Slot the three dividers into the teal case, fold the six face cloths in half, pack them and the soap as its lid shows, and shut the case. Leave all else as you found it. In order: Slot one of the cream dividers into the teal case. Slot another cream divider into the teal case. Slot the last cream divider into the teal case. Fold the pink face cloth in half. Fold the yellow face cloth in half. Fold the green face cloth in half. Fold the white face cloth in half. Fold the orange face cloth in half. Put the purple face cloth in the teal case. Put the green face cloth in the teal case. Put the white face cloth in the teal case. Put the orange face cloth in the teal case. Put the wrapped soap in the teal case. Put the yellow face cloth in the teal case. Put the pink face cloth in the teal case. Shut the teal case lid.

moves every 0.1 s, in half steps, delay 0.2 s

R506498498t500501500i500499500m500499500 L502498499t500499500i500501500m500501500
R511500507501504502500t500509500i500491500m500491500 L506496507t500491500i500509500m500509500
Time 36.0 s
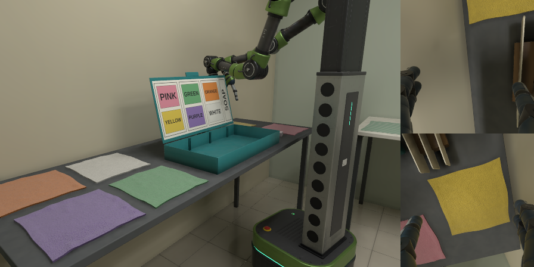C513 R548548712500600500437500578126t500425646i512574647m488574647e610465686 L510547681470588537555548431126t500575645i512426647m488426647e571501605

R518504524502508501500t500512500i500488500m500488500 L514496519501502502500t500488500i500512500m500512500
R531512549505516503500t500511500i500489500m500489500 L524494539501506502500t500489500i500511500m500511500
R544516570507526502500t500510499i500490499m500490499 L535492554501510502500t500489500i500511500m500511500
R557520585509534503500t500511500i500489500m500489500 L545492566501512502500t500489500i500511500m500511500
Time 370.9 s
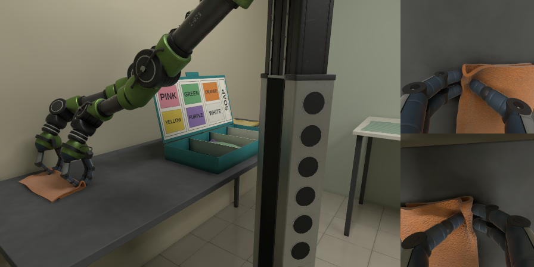C513 R357595497501600501560499580005t500489642i512511645m488512644e447505511 L394595469499600502440502420007t500510643i512485645m488488645e471500441

Rt500507498i500494498m500494499 Lt500497499i500506498m500503499
Rt500509497i500492497m500492498 Lt500492497i500510497m500507497
Rt500512495i500489496m500490496 Lt500489495i500512495m500509496
Rt500521489i500482492m500483492 Lt500480489i500518492m500515493
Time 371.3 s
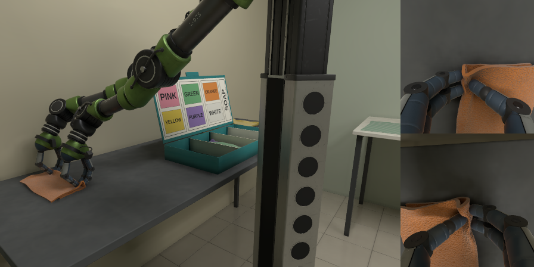C513 R357595497501600501560499580002t500491642i512510645m488510645e447505511 L394595469499600502440501420005t500510643i512487645m488490645e471500441

Rt500522487i500481491m500481491 Lt500478487i500518492m500517492
Rt500522487 Lt500478487i500517492m500518492
Rt500522487i500481491
Li500517492
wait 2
R504496499 L505496496e494490502
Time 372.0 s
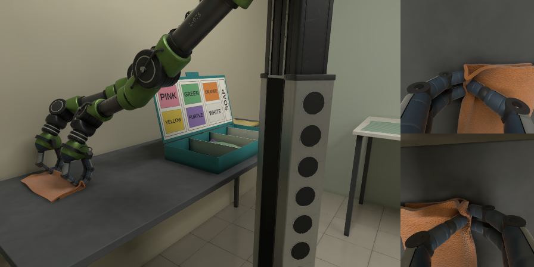C513 R357595497501600501560499580000t500492642i512509645m488509644e447505511 L394595469499600502440502420000t500508642i512491644m488492644e471500441

R504486499e494480500 L505486496e494480502
R504468499e496466499 L505470496e494464502
R504450499e498454501 L505452496e499456498
R504434499e502450499 L505436496t500478487e505458494
R506434498e500448500 L505432496e505456494
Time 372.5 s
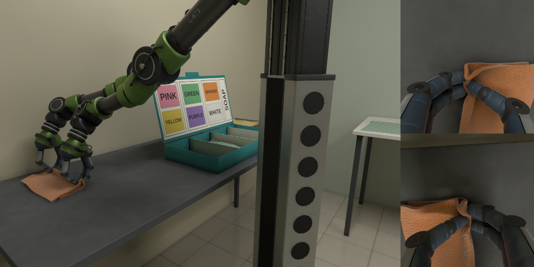C513 R357591497501600501560499580000t500492642i512509645m488509644e447501511 L394591469500600502440502420000t500508642i512491644m488492644e471496441

R506436498e500446500 L505436496e503452497
R506442498e494442500 L506442498e496444501
R502442499e492440500 L504444499e494440502
R502444499e492440500 L504446499e494440502
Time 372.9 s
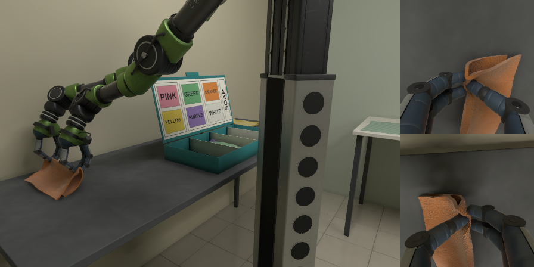C513 R357580497501600501560499580000t500492642i512509645m488509644e449493511 L395580469500600502440502420000t500508642i512491644m488492644e473489440

R502444499e494442500 L503444497e494442502
R504446499e494442500 L503446497e494442502
R506450498e489440499 L505450496e490438503
R506462498e483432499 L505462496i500517492e480424510
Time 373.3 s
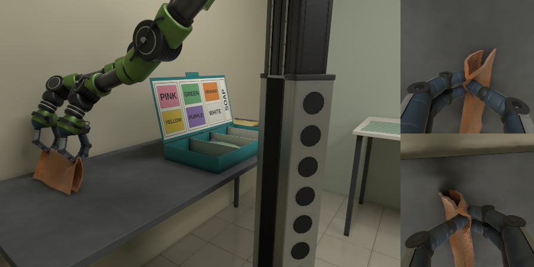C513 R357571497501600501560499580000t500492642i512509645m488509644e448484511 L394571469500600502440502420000t500508642i512491644m488492644e473480440

R504476499 L503476497
hold
hold
hold
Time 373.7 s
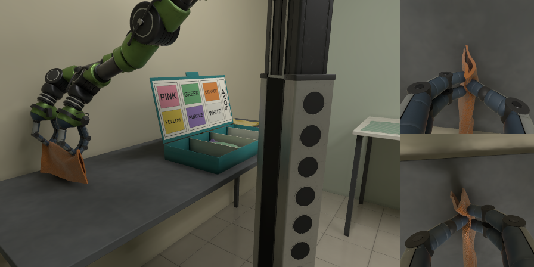C513 R357567497501600501560499580000t500492642i512508645m488509644e447476511 L395567469500600502440502420000t500508642i512491644m488492644e471471441

hold
hold
Rm500481491
hold
